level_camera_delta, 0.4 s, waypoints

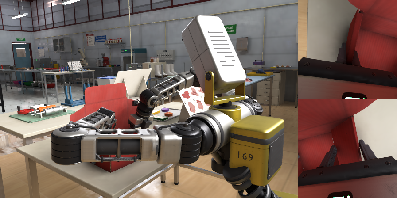R -75 371 1083, -32 91 26, 70 5 72, 62. L -228 409 924, -29 91 28, 70 0 72, 9. Base. Camera 432, -1 18 98, 100 3 0

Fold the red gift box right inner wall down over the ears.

R506526506504500496473 L500504499499501501498 B500500500
